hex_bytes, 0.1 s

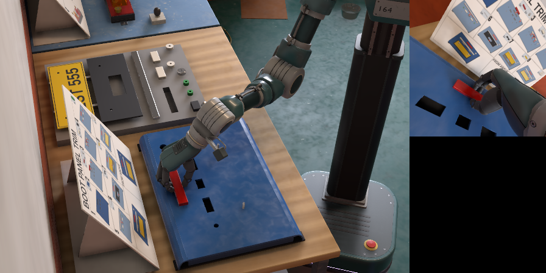R -59 1220 1129, 0 100 1, -96 0 -28, 20, tips 16 28 124, 24 64 126, 6 64 125, -10 43 56, -22 42 51. Base. Camera 1271, 1 68 73, 100 -1 0

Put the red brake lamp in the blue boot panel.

800800800800800800BEE7FE7F0802801811801800810801800800800800800800800800800
